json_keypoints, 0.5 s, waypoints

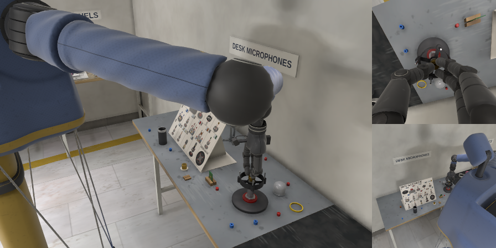R 637 -505 143, 2 3 -100, 51 86 3, 0, tips 0 -10 175, 15 13 178, -15 13 178. Base. Camera -54 -1106 797, 49 74 -45, 82 -57 -3
{"arm": {"points": [634.8, -507.8, 263.3, 631.7, -513.3, 143.1, 641.9, -496.0, 143.7], "thumb": [0.0, -9.8, 175.4], "index": [15.2, 12.9, 178.1], "middle": [-15.2, 12.7, 178.2]}, "base": [0.0, 0.0, 0.000]}

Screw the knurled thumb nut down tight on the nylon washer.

{"arm": {"points": [634.8, -507.8, 262.2, 631.7, -513.3, 142.0, 642.5, -496.5, 142.6], "thumb": [0.0, 23.1, 154.5], "index": [15.2, -16.9, 162.2], "middle": [-15.2, -16.8, 163.0]}, "base": [0.1, 0.6, 0.001]}
